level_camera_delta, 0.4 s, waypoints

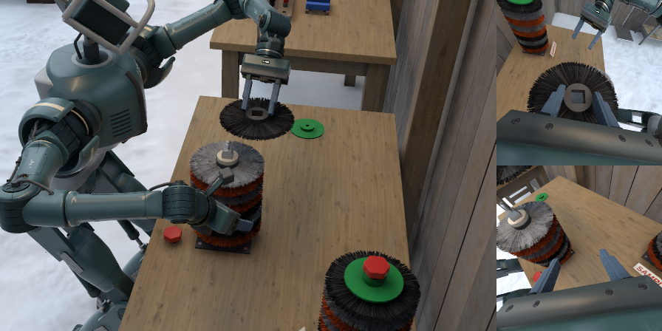R -4 938 1023, 47 67 58, 77 1 -63, 74. L 50 836 1292, -18 67 -72, -97 -2 23, 52. Base. Camera 1932, 2 62 79, 100 -3 0

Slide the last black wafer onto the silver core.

R500500500500500500500 L438510445500512500490 B500500500
